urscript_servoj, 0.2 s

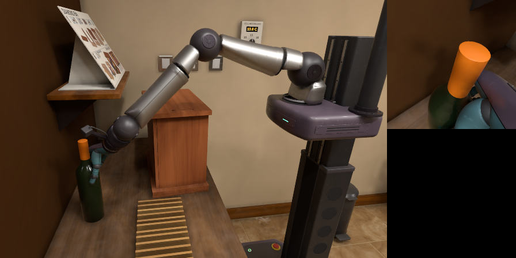R joints 3 78 17 57 91 -34 -43, 796 3 174, 36 20 -91, 50 -87 0, 69, tips 15 7 124, 21 91 125, 4 91 125, -12 86 122, -27 84 111. Torso joints 844. Base. Camera 580 775 631, -17 -92 -37, -99 17 2
servoj([0.0593, 1.3598, 0.3026, 0.9939, 1.5961, -0.5948, -0.7562])
rq_move(72)
set_thumb([0.015, 0.007, 0.124])
set_index([0.021, 0.091, 0.125])
set_middle([0.004, 0.091, 0.125])
set_ring([-0.012, 0.086, 0.122])
set_little([-0.027, 0.084, 0.111])
set_torso([0.844])
set_base([0.000, 0.000, 0.0000])

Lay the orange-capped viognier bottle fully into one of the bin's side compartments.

servoj([0.0624, 1.3500, 0.3049, 1.0017, 1.5987, -0.5963, -0.7602])
rq_move(116)
set_thumb([0.019, 0.056, 0.111])
set_index([0.020, 0.062, 0.122])
set_middle([0.004, 0.075, 0.123])
set_ring([-0.012, 0.085, 0.122])
set_little([-0.028, 0.088, 0.109])
